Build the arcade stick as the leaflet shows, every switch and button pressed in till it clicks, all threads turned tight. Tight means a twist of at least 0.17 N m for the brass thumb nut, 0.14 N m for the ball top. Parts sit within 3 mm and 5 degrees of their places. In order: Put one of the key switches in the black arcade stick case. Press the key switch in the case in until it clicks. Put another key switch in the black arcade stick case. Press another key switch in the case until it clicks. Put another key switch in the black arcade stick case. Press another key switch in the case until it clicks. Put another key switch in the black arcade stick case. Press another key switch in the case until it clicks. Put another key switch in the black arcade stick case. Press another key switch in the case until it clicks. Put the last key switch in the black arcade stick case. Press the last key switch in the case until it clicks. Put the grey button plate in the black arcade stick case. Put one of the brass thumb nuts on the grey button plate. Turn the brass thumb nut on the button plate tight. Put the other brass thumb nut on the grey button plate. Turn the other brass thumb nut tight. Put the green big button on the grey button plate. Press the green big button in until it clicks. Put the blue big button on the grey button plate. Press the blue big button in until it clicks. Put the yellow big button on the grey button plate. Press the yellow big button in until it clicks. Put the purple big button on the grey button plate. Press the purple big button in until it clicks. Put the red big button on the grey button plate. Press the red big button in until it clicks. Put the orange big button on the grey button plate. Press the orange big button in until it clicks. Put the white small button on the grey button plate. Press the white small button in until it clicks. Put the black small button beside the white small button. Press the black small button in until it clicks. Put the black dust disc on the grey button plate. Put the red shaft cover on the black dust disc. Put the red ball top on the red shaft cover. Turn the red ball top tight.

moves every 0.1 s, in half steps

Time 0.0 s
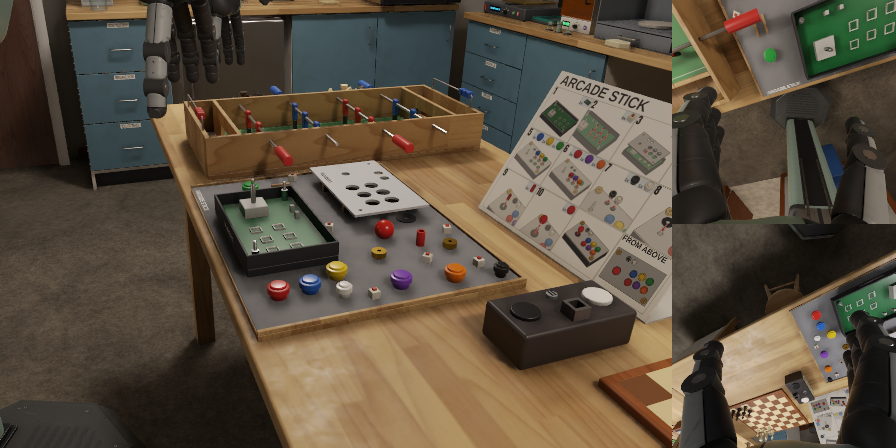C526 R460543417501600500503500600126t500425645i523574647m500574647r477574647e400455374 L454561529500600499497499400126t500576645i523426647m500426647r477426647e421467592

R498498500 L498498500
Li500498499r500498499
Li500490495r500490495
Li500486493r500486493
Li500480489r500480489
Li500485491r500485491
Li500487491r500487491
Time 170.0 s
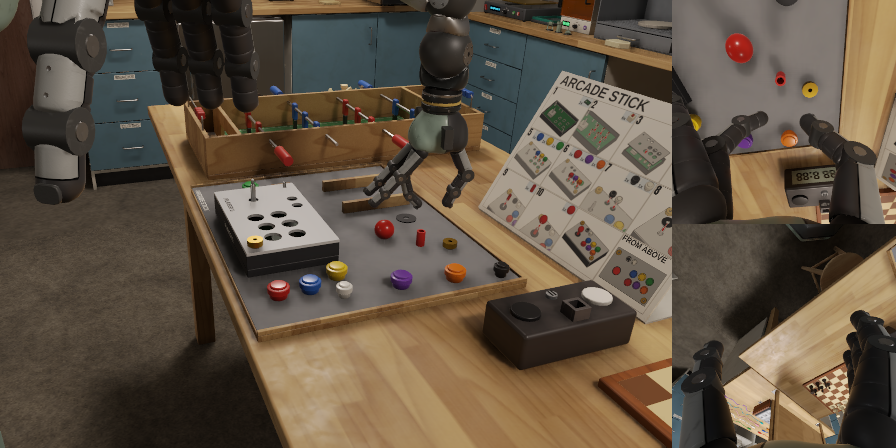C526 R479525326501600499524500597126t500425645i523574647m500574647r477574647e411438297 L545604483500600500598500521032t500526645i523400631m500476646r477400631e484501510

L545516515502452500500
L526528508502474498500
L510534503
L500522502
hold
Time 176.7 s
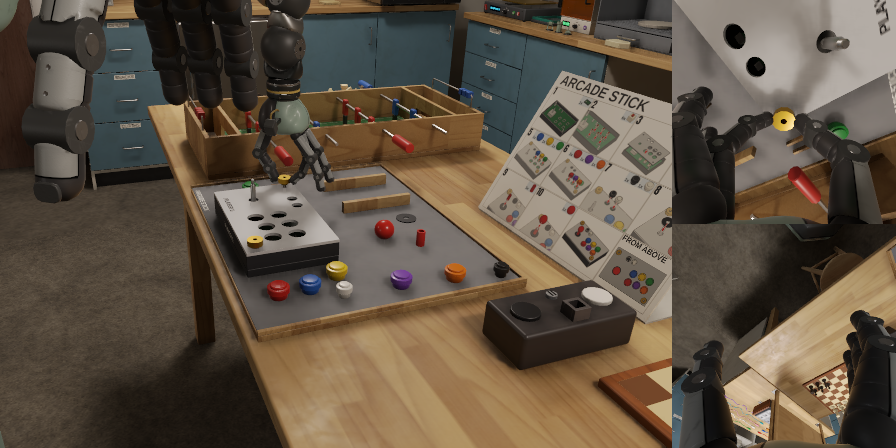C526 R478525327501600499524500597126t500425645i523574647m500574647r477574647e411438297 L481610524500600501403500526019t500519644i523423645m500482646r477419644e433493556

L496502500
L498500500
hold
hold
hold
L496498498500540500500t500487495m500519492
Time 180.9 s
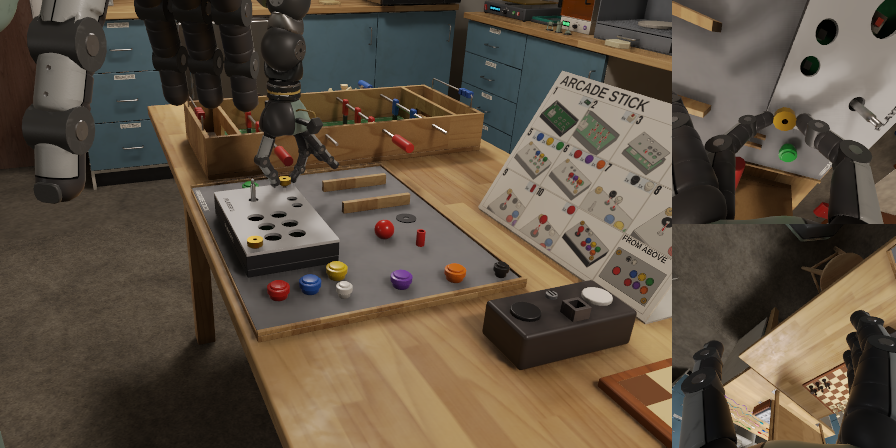C526 R479525327501600499524500597126t500425645i523574647m500574647r477574647e411438297 L481610524500600502419501441021t500521645i523400631m500482647r477397629e433493556

L500498500500578500500t500497499m500505498
L498498500500604500500t500492497i500501500m500513495r500503502
L498498498500616500500t500485495i500504503m500519491r500506505
L498498498500618500500t500485495i500506505m500520491r500506505
L498498498500618498500t500485495i500505504m500521491r500506505
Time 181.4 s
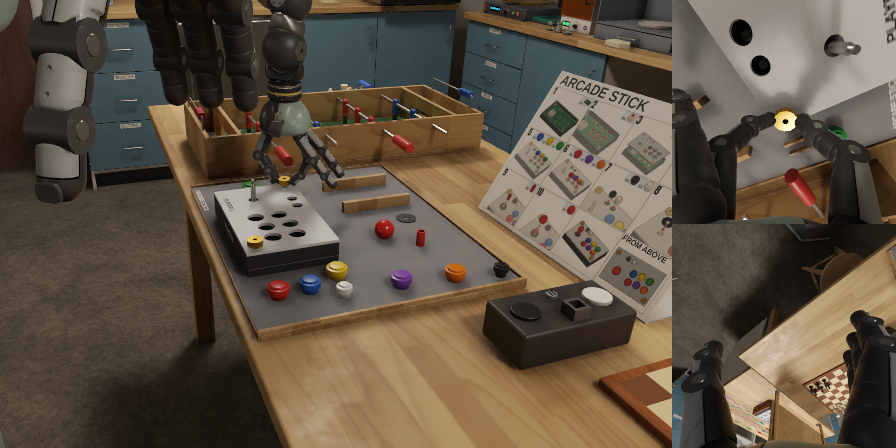C526 R479525327501600499524500597126t500425645i523574647m500574647r477574647e411438297 L481610523500600502405499530018t500520644i523406637m500485646r477402633e433494556

L498496498500616498500i500503502r500506505
L498496498500616500500i500503502r500507505
L498498498502618500500r500507505
L496498498502618500500i500503502
L496498498500610500500i500503502r500504503
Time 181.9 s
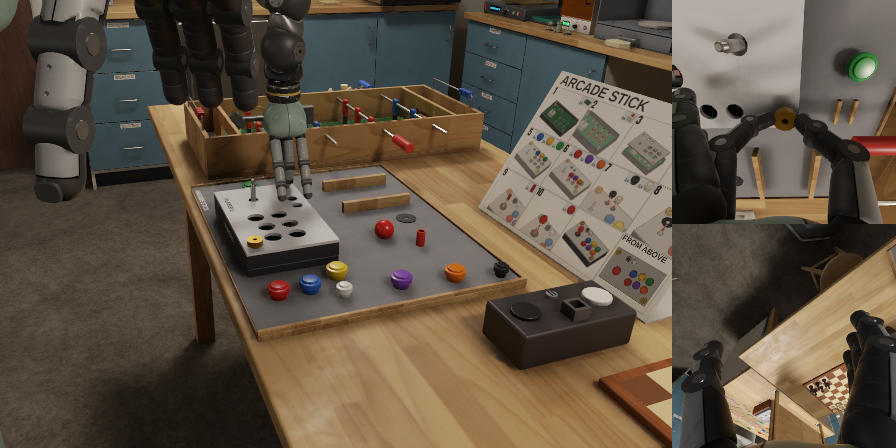C526 R479525327501600499524500597126t500425645i523574647m500574647r477574647e411438297 L481610523500600503484497599017t500520644i523410640m500484646r477411640e433494556

L498498498500568500500
L498496498500526500500r500501500
Lr500499499
hold
hold
hold
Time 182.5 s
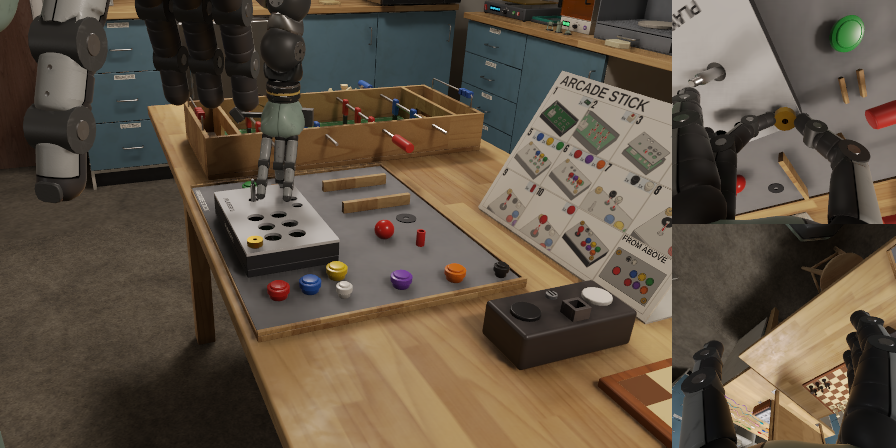C526 R479525327501600499524500597126t500425645i523574647m500574647r477574647e411438297 L481611523500600502514498599017t500520645i523413641m500484646r477416643e433494556

hold
L500498498
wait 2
L500496498500498498500t500489496m500516493r500496498
L500496498500494498500t500496499m500506498r500499499
L500496498500486500500t500501500m500499500r500501500
L500496498500472500500r500501501
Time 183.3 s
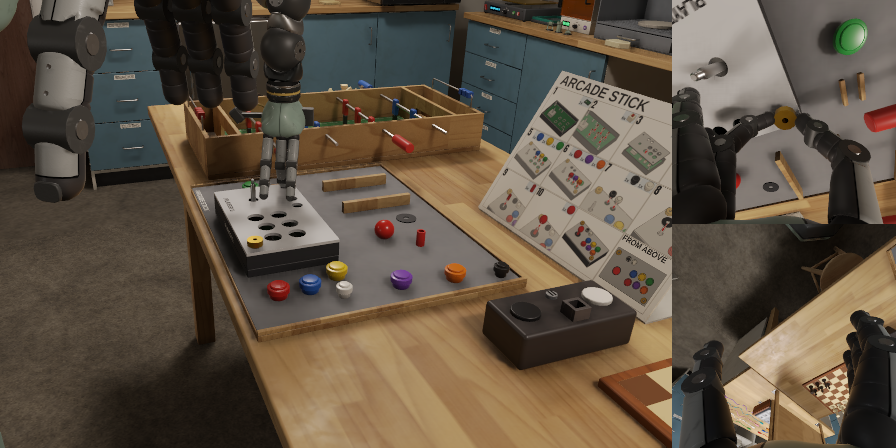C526 R479525327501600499524500597126t500425645i523574647m500574647r477574647e411438297 L481610523500600502506498600020t500521645i523413641m500483647r477416643e433494556

L500498498500442500500t500501500m500499500r500503502
L498498498500412500500
L496498498500398500500t500503500i500497498m500496500r500497498
L496498500500398500500
L496498498500398500500t500502499
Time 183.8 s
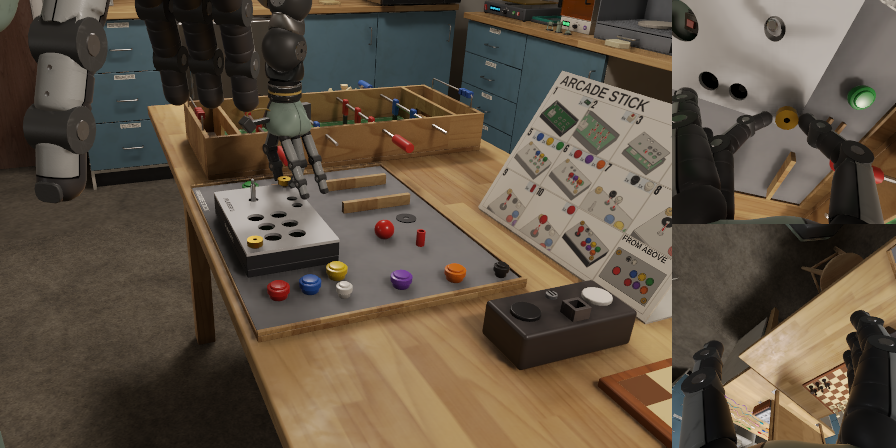C526 R479525327501600499524500597126t500425645i523574647m500574647r477574647e411438297 L482610523500600502430498571027t500524645i523411640m500480647r477414642e434494556

L498498500500398500500i500498499m500498500
L498498500500396500500t500499500i500493495r500491494
L498498500500396500500i500493495r500490493
L498498500500396500500i500495496
L498498500500396500500i500496496r500493495
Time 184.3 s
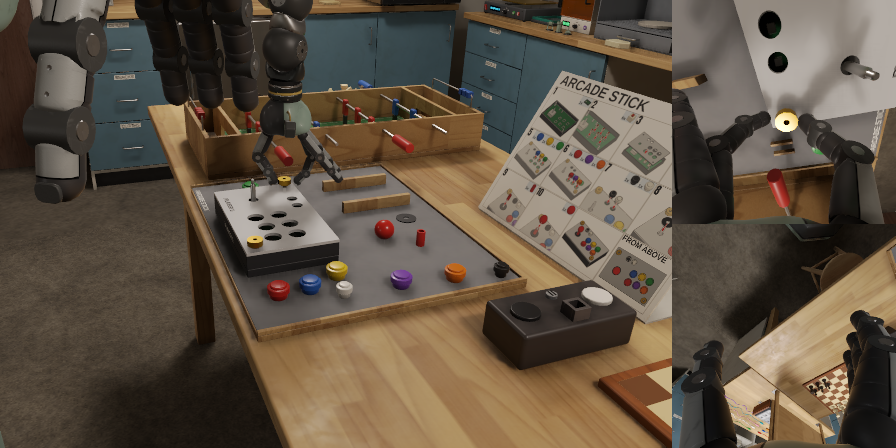C526 R479525327501600499524500597126t500425645i523574647m500574647r477574647e411438297 L482610523500600502402500481028t500524645i523404635m500478647r477404635e434494556

L498498500500398500500i500496497r500495496
L498498500500404498500
L498498500500440498500r500497497
L496498500500480500500i500496497r500498498
Li500496496
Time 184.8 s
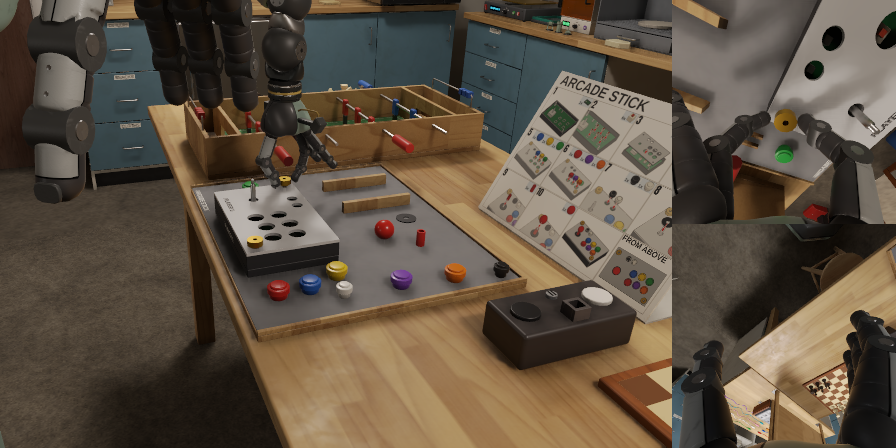C526 R479525327501600499524500597126t500425645i523574647m500574647r477574647e411438297 L482610523500600502426501432028t500524645i523401633m500478647r477401632e433494556

L498498500500500500500i500496496r500496496
Lt500498500m500502500r500497497
L498498500500504500500t500495500m500505500
L496498500500512500500
L496498500500530500500t500499500m500505500
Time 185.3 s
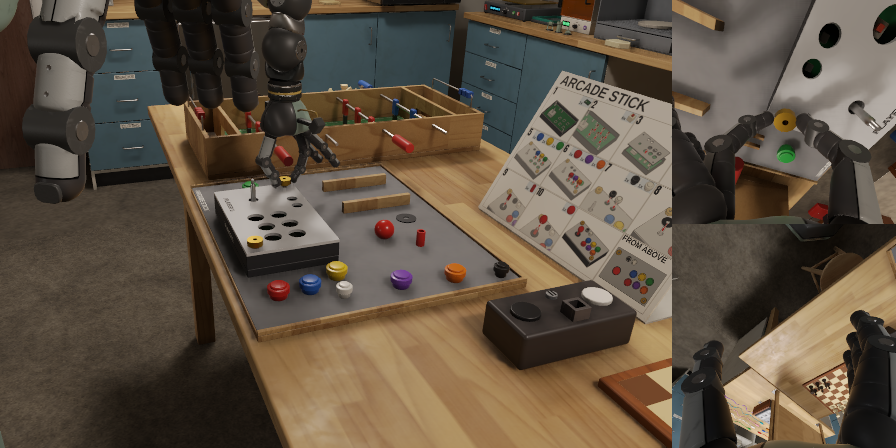C526 R479525327501600499524500597126t500425645i523574647m500574647r477574647e411438297 L481610523500600501422501437021t500521645i523398629m500482647r477401633e433494556

L498498500500550498500t500501500m500505500
L498498500500580498500t500497499m500504499
L498498498500604500500t500490497i500503503m500511496r500498498
L498498498502616500500t500484494i500506505m500519491r500501501
L498498498502618500500t500483494i500506505m500521490r500504503
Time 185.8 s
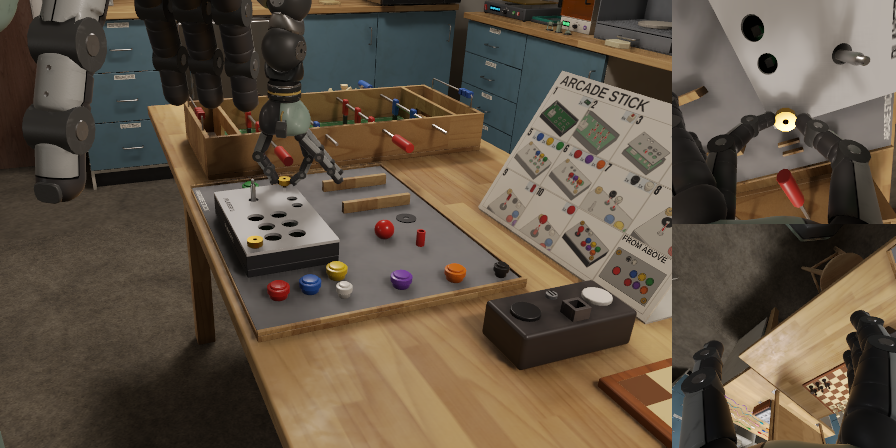C526 R479525327501600499524500597126t500425645i523574647m500574647r477574647e411438297 L481610523500600502402500519018t500521645i523401632m500484646r477403634e433494556

L498498498500618500500t500483494i500506505r500506504
L498498498500616500500i500506505m500521491r500506504
L498496498500618500500i500507505r500507504
L498496498500616500500i500507505r500507504
L498498498500618498500i500507504r500507504
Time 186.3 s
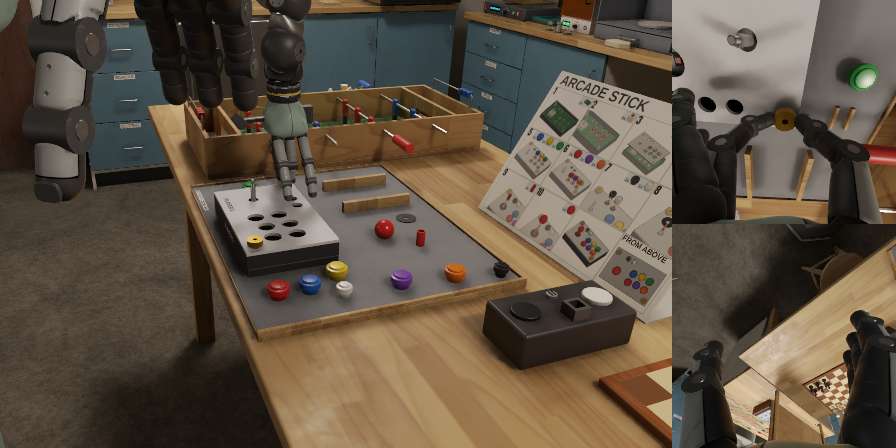C526 R479525327501600499524500597126t500425645i523574647m500574647r477574647e411438297 L481610523500600502473498596018t500520645i523410639m500484646r477413640e433494556

L498498498500610498500i500507504r500507504
L500496498500568500500i500506503r500507504
L500496498500524500500i500506503r500506503
hold
Lt500485494i500505502m500522490
Lt500488496i500503501m500517493
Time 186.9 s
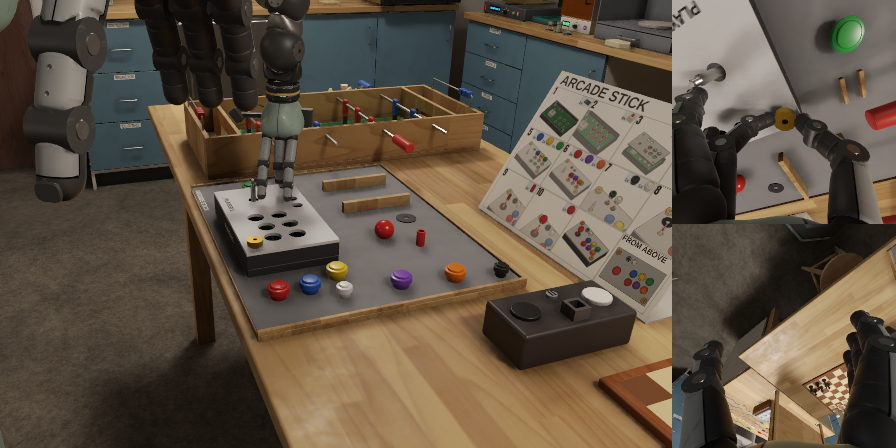C526 R479525327501600499524500597126t500425645i523574647m500574647r477574647e411438297 L481610523500600502514498599018t500520645i523420644m500484646r477421645e433494556

Lt500496499i500499500m500506498
L500496498500494500500t500501500i500497499m500499500r500499500
L500498498500484500500
L500498498500470500500t500501500
L498498498500440500500m500499500
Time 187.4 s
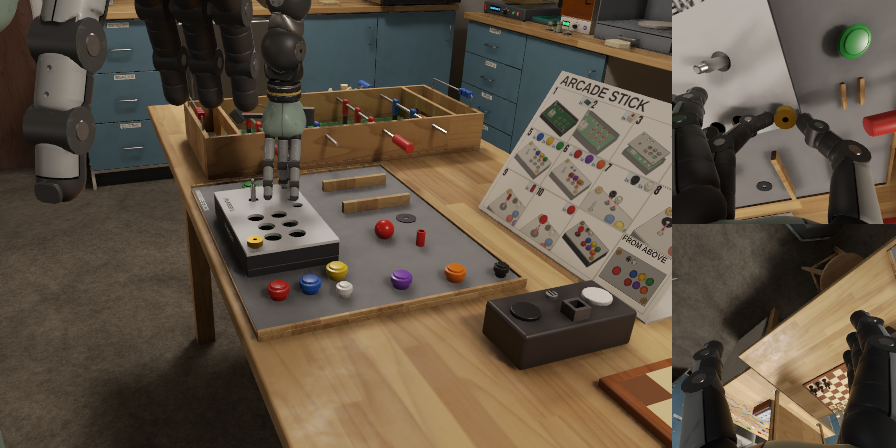C526 R479525327501600499524500597126t500425645i523574647m500574647r477574647e411438297 L482610523500600502497498600021t500522645i523418644m500482647r477420645e433494556

L498498500500412500500t500503500m500497500
L498498500500398500500t500504499
L496498500500398500500
L496498500500398500500
L498498500500396500500t500499500i500492495m500498500r500492495
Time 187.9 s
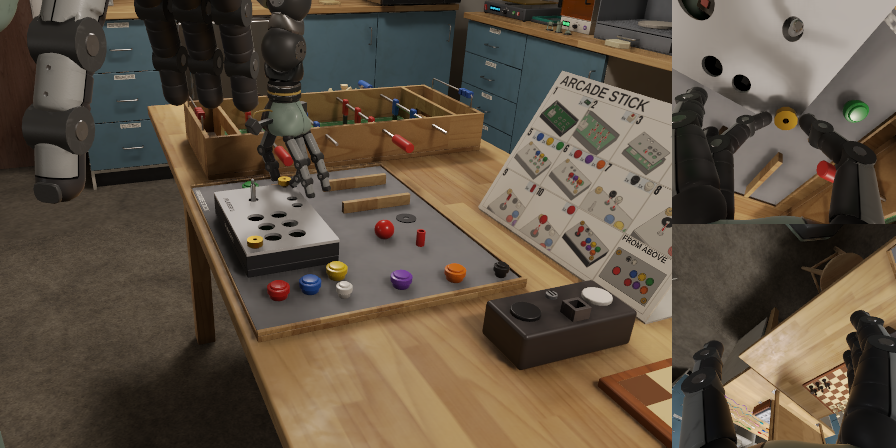C526 R479525327501600499524500597126t500425645i523574647m500574647r477574647e411438297 L481610523500600502417499556028t500526644i523418643m500480647r477420645e433494556

L500498500500398500500i500487492r500485491
L498498500500398500500i500487491r500483489
L498498500500398500500i500488492r500487491
L498498500500396500500i500491493r500492493
L496498500500396500500i500494495r500494495
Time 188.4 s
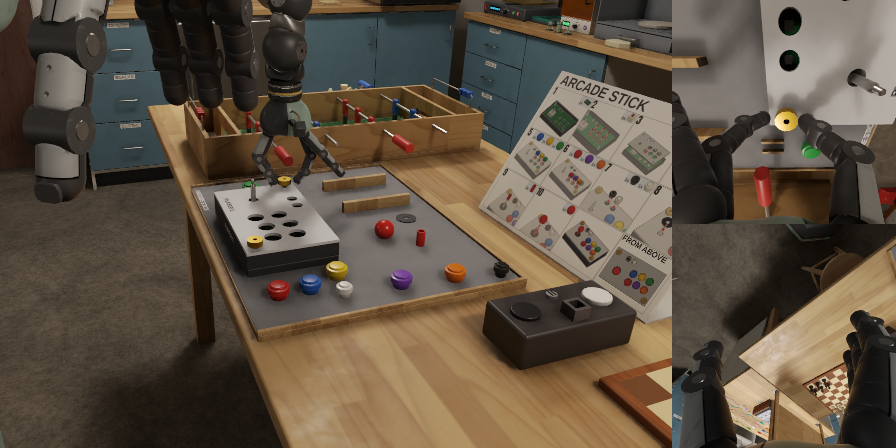C526 R479525327501600499524500597126t500425645i523574647m500574647r477574647e411438297 L482610524500600502407500463028t500524645i523400631m500478647r477401632e433494556

L496498500500404500500i500498498
L498498500500440500500i500496496
L498498500500478498500i500496496
hold
hold
